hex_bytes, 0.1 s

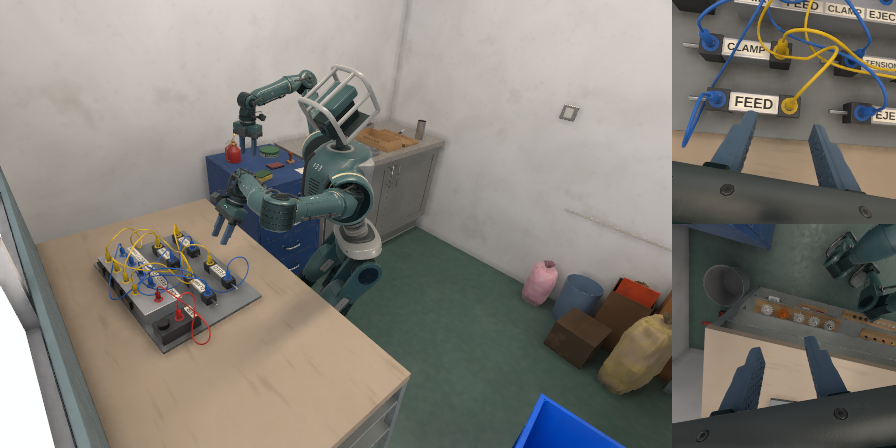R -324 554 1432, -3 100 -1, 94 2 -34, 40. L -327 680 975, -35 87 -34, -66 3 75, 52. Base. Camera 817, 4 52 85, 100 -8 0

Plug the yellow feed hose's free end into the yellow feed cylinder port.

800800800800800800A307F971E70B7D57018A8350800800800
